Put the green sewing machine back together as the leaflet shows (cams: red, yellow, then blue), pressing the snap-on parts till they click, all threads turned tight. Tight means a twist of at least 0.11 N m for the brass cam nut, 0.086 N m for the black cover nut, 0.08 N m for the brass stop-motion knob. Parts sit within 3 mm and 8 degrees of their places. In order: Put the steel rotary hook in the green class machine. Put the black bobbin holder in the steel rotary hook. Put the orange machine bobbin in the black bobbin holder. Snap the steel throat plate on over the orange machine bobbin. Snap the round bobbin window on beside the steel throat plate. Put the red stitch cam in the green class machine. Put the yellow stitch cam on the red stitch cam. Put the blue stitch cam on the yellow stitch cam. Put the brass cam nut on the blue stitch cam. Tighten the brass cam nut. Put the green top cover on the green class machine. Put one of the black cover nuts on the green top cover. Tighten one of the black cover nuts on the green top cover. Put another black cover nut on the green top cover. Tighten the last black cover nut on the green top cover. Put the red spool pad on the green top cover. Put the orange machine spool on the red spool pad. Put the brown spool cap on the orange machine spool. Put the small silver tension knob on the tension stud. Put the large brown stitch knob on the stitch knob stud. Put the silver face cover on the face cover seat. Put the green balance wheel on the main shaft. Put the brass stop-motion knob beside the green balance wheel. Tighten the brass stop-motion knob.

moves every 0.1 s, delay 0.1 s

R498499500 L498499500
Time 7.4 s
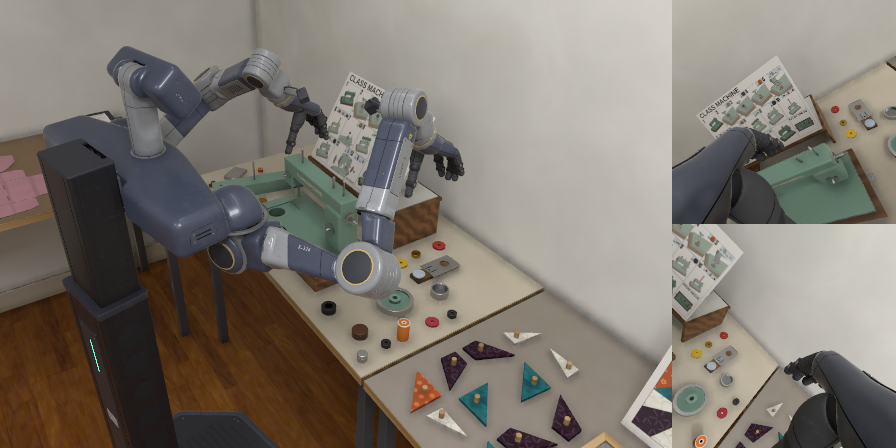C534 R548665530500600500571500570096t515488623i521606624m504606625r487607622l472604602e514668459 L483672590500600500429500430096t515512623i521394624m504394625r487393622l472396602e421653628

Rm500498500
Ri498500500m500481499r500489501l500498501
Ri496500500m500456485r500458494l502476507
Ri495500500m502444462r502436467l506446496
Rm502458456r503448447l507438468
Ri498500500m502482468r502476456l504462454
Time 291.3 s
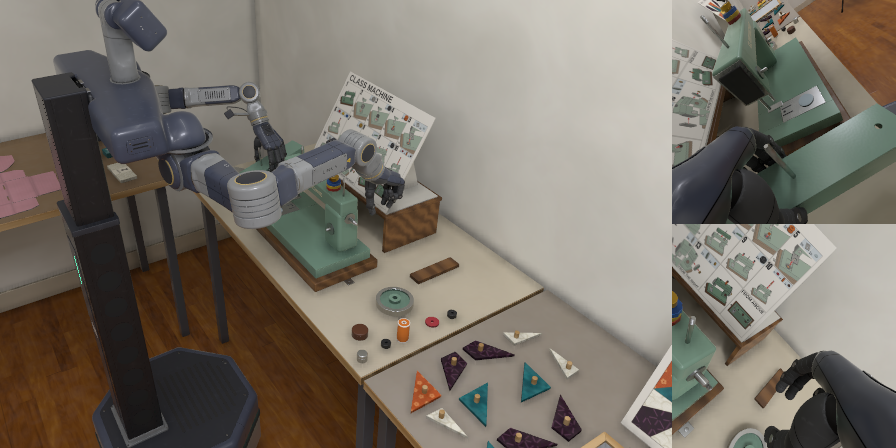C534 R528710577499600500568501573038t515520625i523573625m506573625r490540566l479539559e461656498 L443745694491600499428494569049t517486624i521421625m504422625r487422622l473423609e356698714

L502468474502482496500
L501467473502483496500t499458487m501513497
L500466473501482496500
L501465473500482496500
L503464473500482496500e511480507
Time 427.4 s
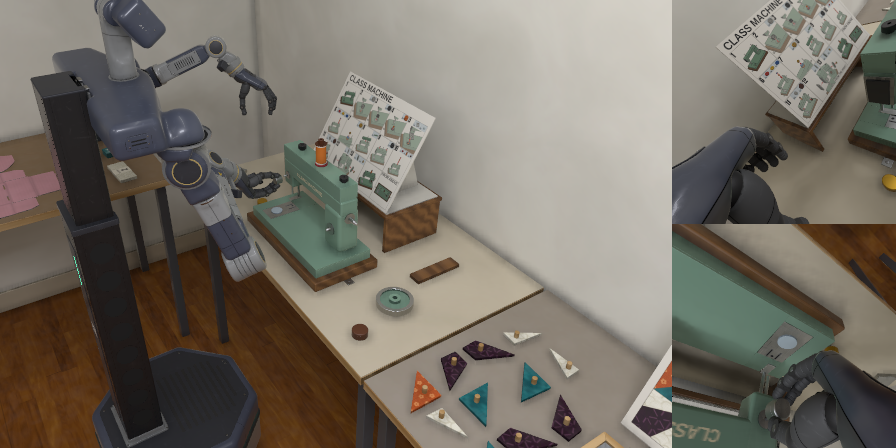C534 R455734651584501554485596522018t515530624i524563625m506564625r490543556l478542551e443738558 L436709721503599489400503495069t515495624i521411626m504411626r487411622l473411609e338688714

hold
hold
hold
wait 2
R500499497
hold
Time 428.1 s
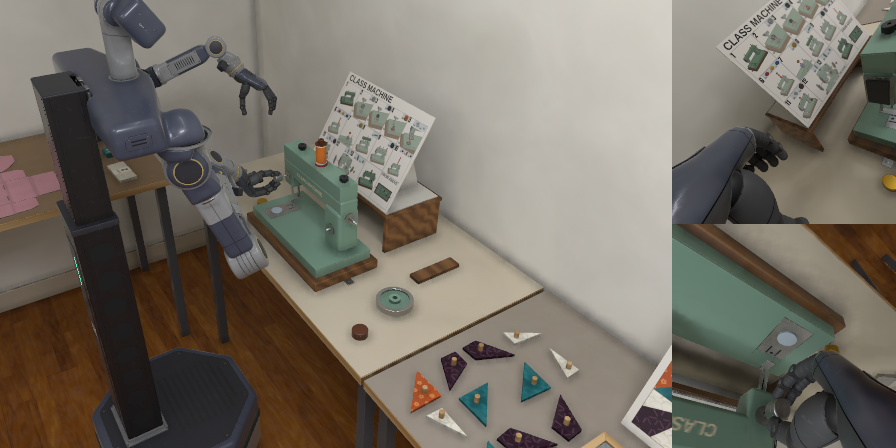C534 R455733652584500554486597522018t515530624i524563625m506564625r490543556l478542551e445737560 L436709721503599489400503495069t515495624i521411626m504411626r487411622l473411609e338688714

hold
hold
R501500499
R503499499
R504499500
R505499501
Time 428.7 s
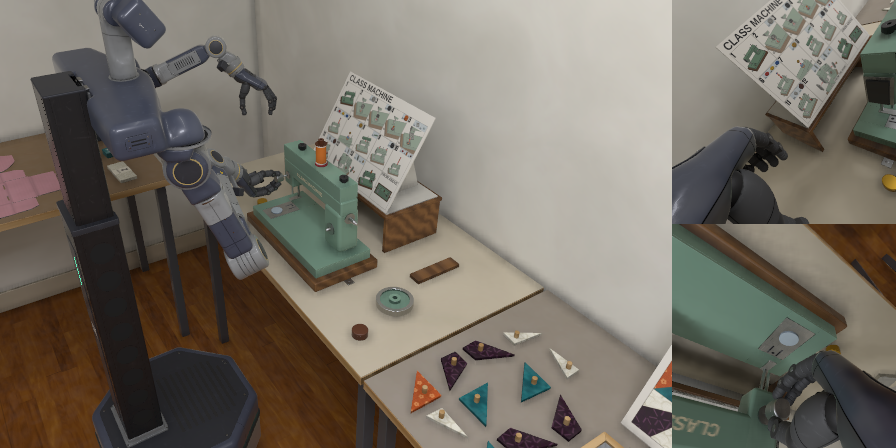C534 R456733652584500554486597522018t515530624i524563625m506564625r490543556l478542551e445737560 L436709721503599489400503495069t515495624i521411626m504411626r487411622l473411609e338688714

R505499502
R504500501
R503500500
R502500500
hold
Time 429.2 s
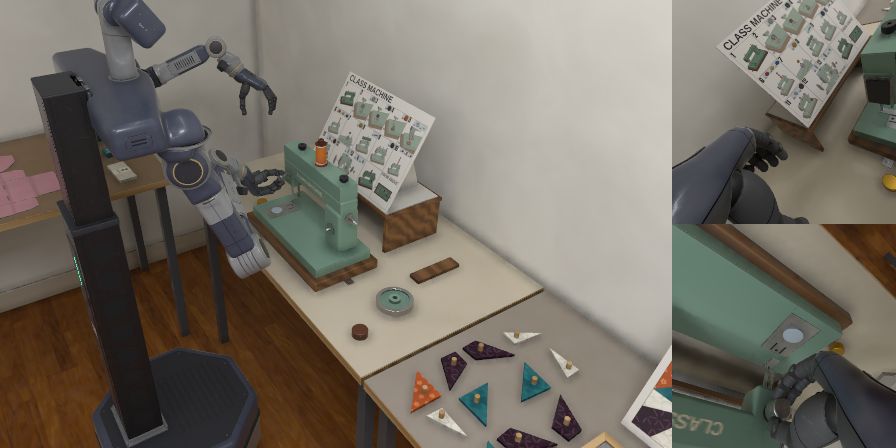C534 R458733653584500554486597522018t515530624i524563625m506564625r490543556l478542551e446737560 L436709721503599489400503495069t515495624i521411626m504411626r487411622l473411609e338688714

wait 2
R501499499t503526491i498486495m500488495r500500501
R502499500t505538481i497479491m500481491
R503499501t505539481
R504500502t505539480i496478491m499479490r500500499
R506500502
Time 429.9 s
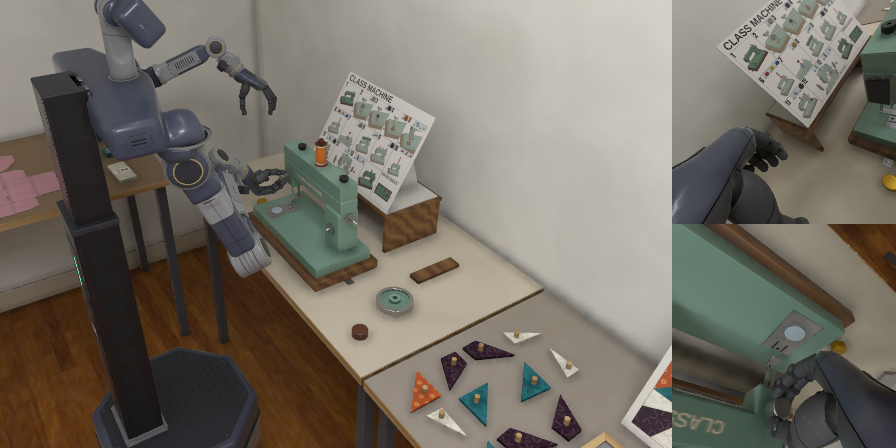C534 R460733654584500554486597522016t515531624i526561625m508564625r490543557l478542551e447736560 L436709721503599489400503495069t515495624i521411626m504411626r487411622l473411609e338688714

R507499502
R509499503t508540480i494481492
R511499505
R512500505
Rt510541479
